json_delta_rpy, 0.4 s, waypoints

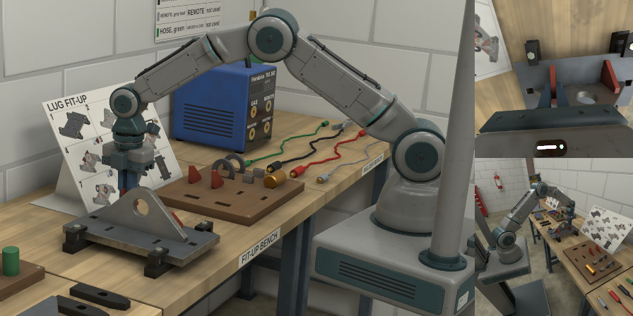R 623 270 913, -1 0 -100, -99 -15 1, 9. Base. Camera -546 1505 1524, 55 -78 -29, -80 -59 6

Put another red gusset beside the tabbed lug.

{"arm": {"position": {"x": -0.4, "y": 1.4, "z": -3.3}, "rotation": {"roll": 0.2, "pitch": -0.2, "yaw": 0.0}, "grip": 0.00}}
